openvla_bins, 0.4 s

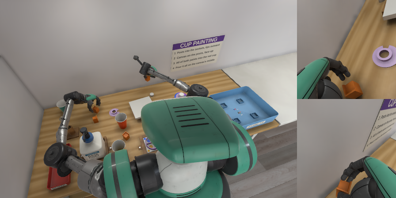R -6 -166 1144, -27 39 88, 73 -52 45, 23, tips 16 28 124, 24 66 125, 6 66 125, -10 43 56, -22 41 51. L -360 56 1067, 2 69 72, -38 67 -63, 50, tips 15 -14 124, 24 -79 126, 6 -79 125, -10 -41 66, -21 -39 60. Base. Camera 848, -3 -69 -72

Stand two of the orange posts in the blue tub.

128 128 128 128 128 128 24 128 128 128 128 128 128 128 128 128 128 128 128 128 128 128 129 135 136 128 128 128 132 128 128 128 128 128 128 128 128 128 128 128 128 128 128 128 128 128 128
